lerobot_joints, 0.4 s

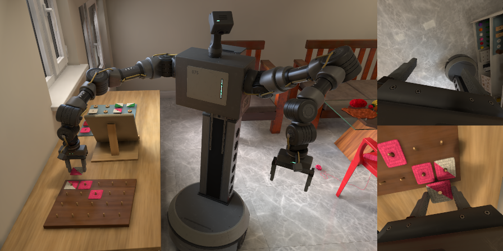R joints 91 31 -112 52 -73 13 81, 639 -404 81, 0 -1 -100, 53 -85 1, 55. L joints -34 130 17 110 -56 22 135, 447 482 230, 0 0 -100, 0 -100 0, 110. Torso joints 723. Base. Camera 1340 531 947, -76 -40 -51, -47 88 1
{"right_j1.pos": 91.1, "right_j2.pos": 31.2, "right_j3.pos": -112.1, "right_j4.pos": 52.5, "right_j5.pos": -73.1, "right_j6.pos": 13.3, "right_j7.pos": 81.3, "right_grip.pos": 50, "left_j1.pos": -34.2, "left_j2.pos": 130.3, "left_j3.pos": 16.7, "left_j4.pos": 110.5, "left_j5.pos": -55.9, "left_j6.pos": 22.1, "left_j7.pos": 135.5, "left_grip.pos": 100, "t1.pos": 723.0, "forward.pos": 0.0, "left.pos": 0.0, "turn_left.pos": 0.0}

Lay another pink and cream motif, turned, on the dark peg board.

{"right_j1.pos": 90.3, "right_j2.pos": 26.5, "right_j3.pos": -111.0, "right_j4.pos": 63.0, "right_j5.pos": -71.0, "right_j6.pos": 9.6, "right_j7.pos": 97.7, "right_grip.pos": 36, "left_j1.pos": -34.3, "left_j2.pos": 130.2, "left_j3.pos": 16.8, "left_j4.pos": 110.6, "left_j5.pos": -55.8, "left_j6.pos": 22.0, "left_j7.pos": 135.6, "left_grip.pos": 100, "t1.pos": 723.4, "forward.pos": -0.1, "left.pos": 0.0, "turn_left.pos": 0.0}
